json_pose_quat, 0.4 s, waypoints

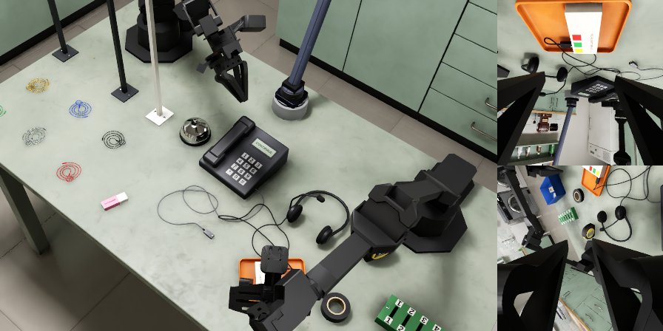R 313 76 328, 12 76 -64, -30 -59 -75, 23. L 508 334 122, -59 -41 -69, 59 -80 -3, 66. Camera 939 569 1125, -49 -36 -79, -65 75 6
{"right": {"position": [0.313, 0.076, 0.328], "rotation": [0.426, -0.890, 0.161, 0.010], "gripper": 0.023}, "left": {"position": [0.508, 0.334, 0.122], "rotation": [0.110, 0.872, 0.293, -0.377], "gripper": 0.066}}

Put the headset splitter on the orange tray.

{"done": true}
